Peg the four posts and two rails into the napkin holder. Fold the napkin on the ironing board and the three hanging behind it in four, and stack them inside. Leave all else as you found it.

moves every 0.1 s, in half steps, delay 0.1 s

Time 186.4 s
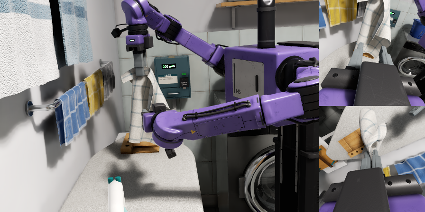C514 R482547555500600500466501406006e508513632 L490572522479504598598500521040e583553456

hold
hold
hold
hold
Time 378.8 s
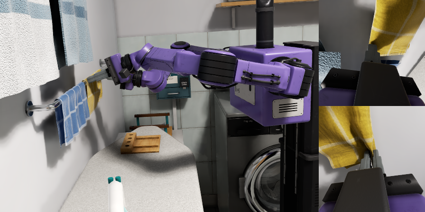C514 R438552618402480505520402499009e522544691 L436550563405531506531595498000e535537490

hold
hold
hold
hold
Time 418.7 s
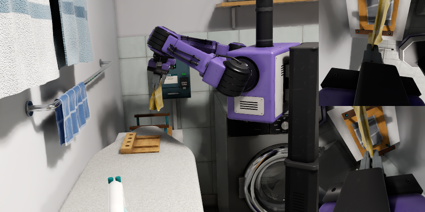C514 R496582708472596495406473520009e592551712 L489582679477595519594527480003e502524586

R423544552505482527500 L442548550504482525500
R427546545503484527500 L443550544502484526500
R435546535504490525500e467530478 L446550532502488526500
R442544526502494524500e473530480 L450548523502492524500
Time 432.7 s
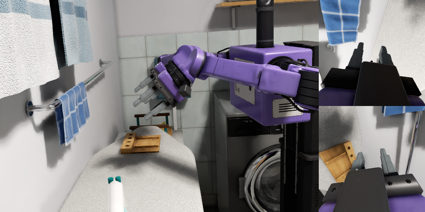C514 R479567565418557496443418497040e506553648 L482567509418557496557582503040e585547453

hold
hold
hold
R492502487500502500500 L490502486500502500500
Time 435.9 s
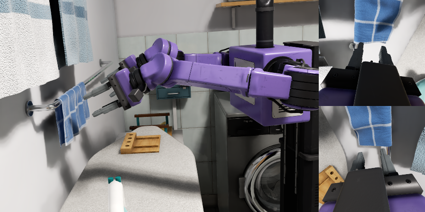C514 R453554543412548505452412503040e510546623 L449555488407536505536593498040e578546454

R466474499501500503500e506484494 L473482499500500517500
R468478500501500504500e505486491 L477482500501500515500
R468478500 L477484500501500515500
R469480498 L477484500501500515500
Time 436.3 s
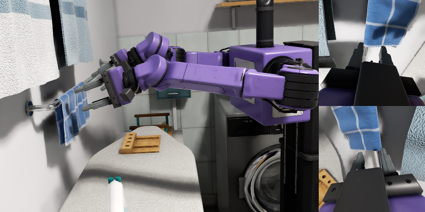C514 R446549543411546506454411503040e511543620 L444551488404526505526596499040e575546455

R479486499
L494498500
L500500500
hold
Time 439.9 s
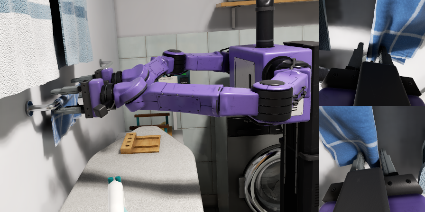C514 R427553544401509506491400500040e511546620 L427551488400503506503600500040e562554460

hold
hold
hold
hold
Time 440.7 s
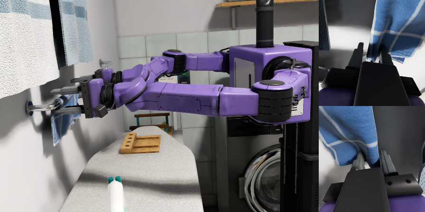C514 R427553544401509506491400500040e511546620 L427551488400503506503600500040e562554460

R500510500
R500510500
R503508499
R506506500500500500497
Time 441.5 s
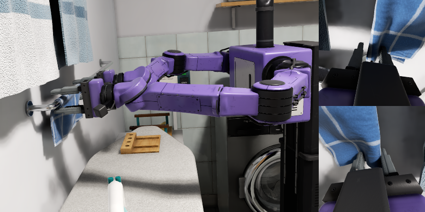C514 R429554544401508506492400500040e511547620 L427551489400503506503600500040e562554460

R504500499
R503498499500500500495
R501496498501500498495
R500494500
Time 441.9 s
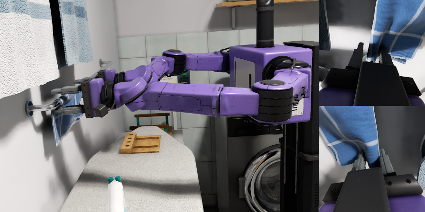C514 R429553544401508506492400500032e511547620 L427551489400503506503600500040e562554460

R498494499500500500495
R499492502
R500496500500500500495
hold
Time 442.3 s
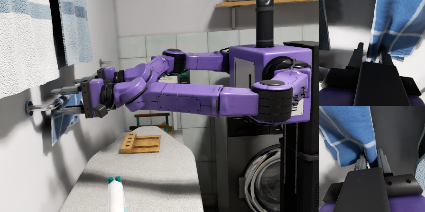C514 R429552544401509506491400500027e511546620 L427551488400503506503600500040e562554460

R500500500500500500496
L500502500500500500495
R500502500500500500495
L500502500500500500495
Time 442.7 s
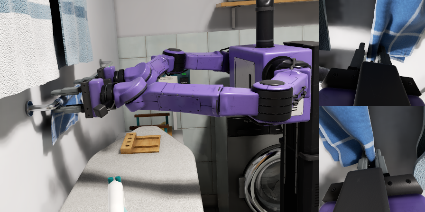C514 R429551544401509506491400500018e511545620 L427551488400503506503600500035e562554460

hold
L500502500500500500495
hold
L502502501500500500495
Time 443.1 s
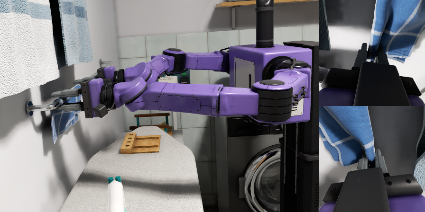C514 R429551544401509506491400500018e511545620 L427551488400503506503600500025e562554460

hold
L500502500500500500495
hold
hold
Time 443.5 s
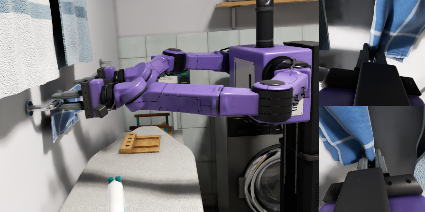C514 R429551544401509506491400500018e511545620 L427552488400504506504600500018e562554460

L500500500
L500500500500500500495
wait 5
L498498499
hold
hold
R502502501 L503498499
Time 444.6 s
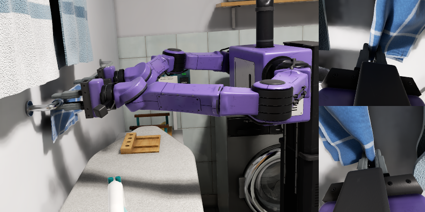C514 R429551544401509506491400500018e511545620 L427552488400504506504600500018e562554460

R506502500 L504498499
R508502501 L507498498
R510502501 L509498499
R513502500 L513498498
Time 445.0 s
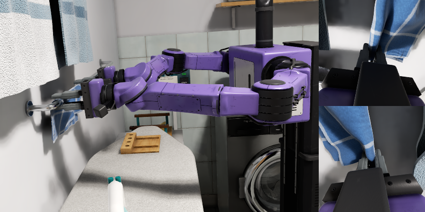C514 R429551544401509506491400500018e511545620 L427552488400504506504600500018e563554460

R513502500 L513498498
R513502498 L515498499
R513502498 L513498500
R515502499 L513498500
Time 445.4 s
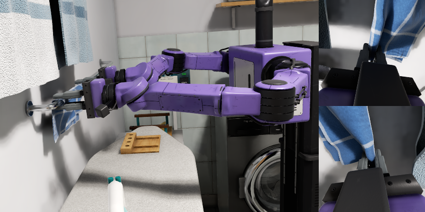C514 R430551544401509506491400500018e511545621 L428552488400504506504600500018e564554459

R515502499 L513498500
R516502497 L515498501
R514502496 L515498501
R514502496 L515498501
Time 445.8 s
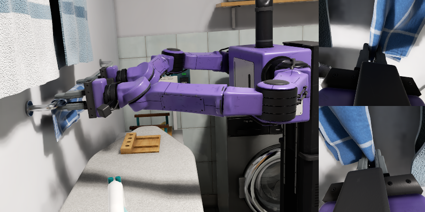C514 R431551544401509506491400500018e511545621 L430551488400504506504600500018e565554459

R514502496
R514502496 L512498502
R514502496 L512498502
R513502498 L513498500
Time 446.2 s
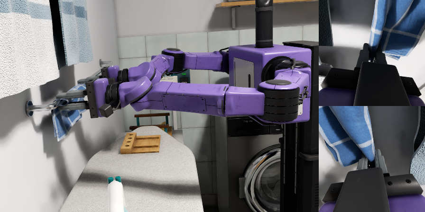C514 R432551544401508506492400500018e511545621 L430551488400504506504600500018e566554459

R515502499 L513498500
R515502499e499504504 L513498500
R513502498e498510499 L515498501
R511502498e499508502 L512498502
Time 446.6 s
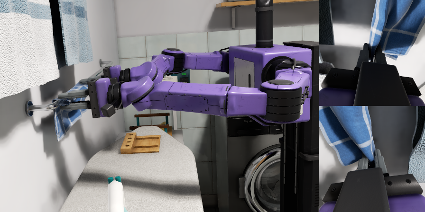C514 R435551543401508506492400500015e511545622 L432551488400504506504600500016e567554458

R504502499500500500496e500498500 L504500501499500502496
Re500496500
R499502502500500500497 L499504502500500500497
hold
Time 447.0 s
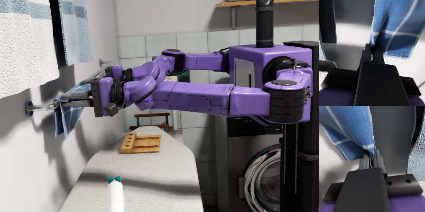C514 R436551543401509506491400500012e510546622 L434551488400503506503600500008e568554457

R500502500500500500497
R497502501
R497502501500500500497 L497504501500500500497
hold
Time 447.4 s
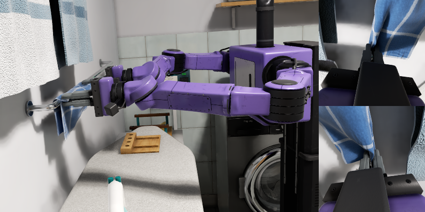C514 R436551543401509506491400500011e510546622 L434551488400503506503600500008e568554457

hold
hold
hold
hold
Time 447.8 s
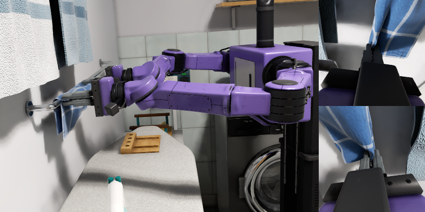C514 R436551543401509506491400500011e510546622 L434550488400503506503600500006e568554457

R496504501
hold
hold
hold
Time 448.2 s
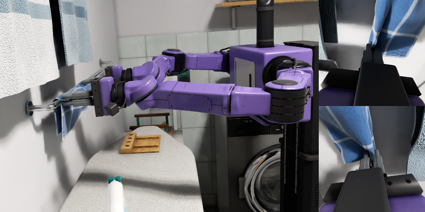C514 R435551543401509506491400500011e510546622 L434550488400503506503600500006e568554457

hold
hold
hold
hold
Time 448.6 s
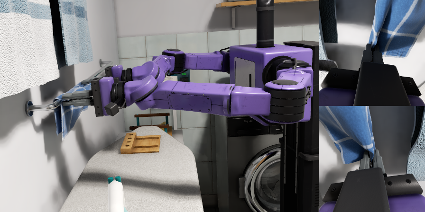C514 R435551543401509506491400500011e510546622 L434550488400503506503600500006e568554457

hold
R508502501498500499495 L504504501
R519502500499498497500 L515504501499498497500
R532500499499498496500 L528502499500498494500
R541498497500500494500 L537498498501500492500
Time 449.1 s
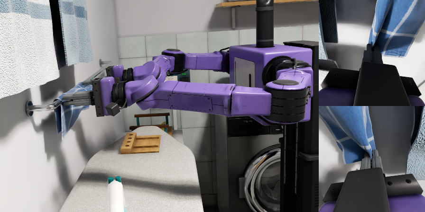C514 R437551543401509505491400501006e510546622 L435551488400504505504600500002e569554457

R550496496501502492500 L545496499500502489500
R552498497500502489500e500504500 L549496498498502489500
R552498497500502487500e500508500 L549498498499502485500
R547498499499502485500e500510500 L545498499500500483500
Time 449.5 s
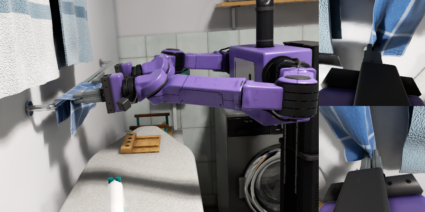C514 R445550543401514505486401500006e510546623 L442550487401510506510600500002e575551455

R542494500500502483500 L542496500499500478500
R540494499498500480500 L540494501498500476500
R540492499498500476500 L540494501499500472500
R540492501497500472500 L537494502498500470500
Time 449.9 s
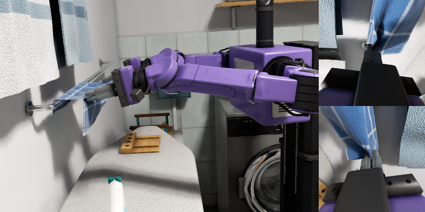C514 R453549543403524506476403501006e510547623 L451549487403522505522598499002e582548453

R537494502498500470500 L539494505499500468500
R537494504499500468500e505498487 L539494505497500465500
R539496503499500468500e505502485 L540496506498500463500
R541498504499500468500 L540498506498500463500
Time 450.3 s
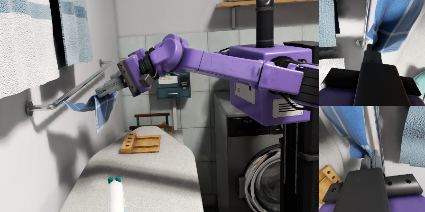C514 R460547543409542505458409502006e511546622 L458547487409540505540591498002e583545453

R545502505499500468500e505482493 L546502508500500464500e492486504
R545506509499498466500e502466505 L550506509499498466500
R546510514499496466500e500458517 L555512513500496464500
R547516518498494463500e498456529 L560518517498494463500
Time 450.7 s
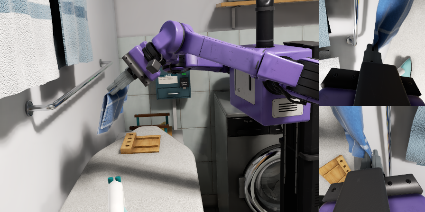C514 R468547544420560504440420503006e511544620 L466547488420560504560580497002e582542454

R547524523499492461500e497462533 L565524520499490461500
R546528525499490461500e496464541 L568530524499488461500
R546532525500488462500e495480539 L569532526500488462500
R546536525500488462500 L569536526502488463500
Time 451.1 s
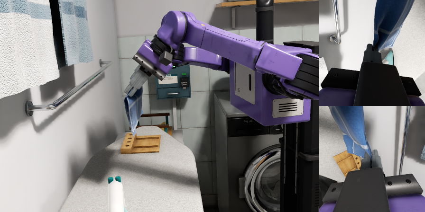C514 R476550547434575501425434500006e510537627 L476550491434575501575566499002e582539454

R547538523502488465500 L567538526502488465500
R545538522503490467500 L564538522503488467500
R548542521502492469500 L564542522502488469500
R550546521504492472500e492516523 L566548523502490471500
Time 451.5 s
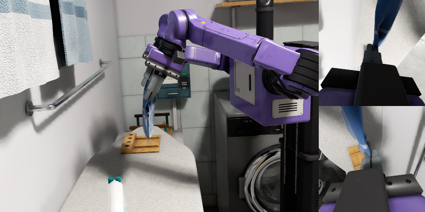C514 R486557552454589496411454493006e509537633 L490556496454589497589546506002e582537455

R552552522503492473500 L568554524503490473500
R550556520502492475500 L568558524503490473500
R548558519504492476500 L563558520504492476500
R543556515503492478500 L557558518503492478500
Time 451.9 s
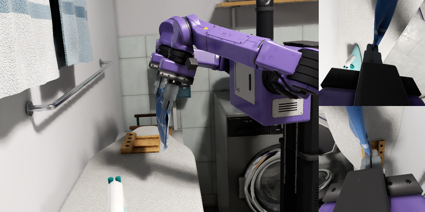C514 R495566555470595496405470488006e508541637 L502565501470595496595530512002e583537455

R536552512503494480500e495530509 L547556512503494480500
R530550506503496480500e496532501 L537550509503494480500
R524546504504498482500e497530497 L530546506504496482500
R521544501503498484500e498524499 L525544502503498484500
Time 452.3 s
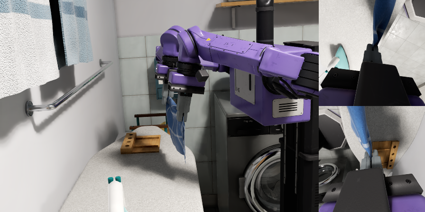C514 R502575558483599497403483483006e507546640 L512575503483598497597517517002e585539454

R519540500503498486500e499522497 L521540501503498486500
R515534501502498488500 L517536500502498488500
R508528501501498490500 L510528501501498492500
R504522501 L506522502502500494500
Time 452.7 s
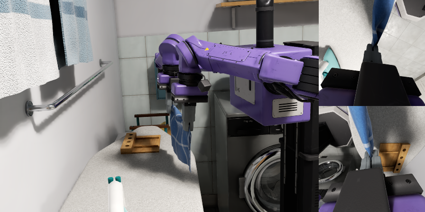C514 R505582558492600499402492482006e506551640 L516582503492600498598508519002e586541453

L502512501
L502506501501500498500
hold
R500502500
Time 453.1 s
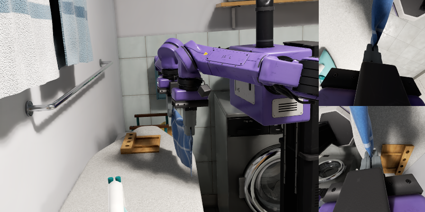C514 R506585558495600499402495481006e506553640 L516585504495600499598505519002e586542453

hold
hold
hold
R502502501
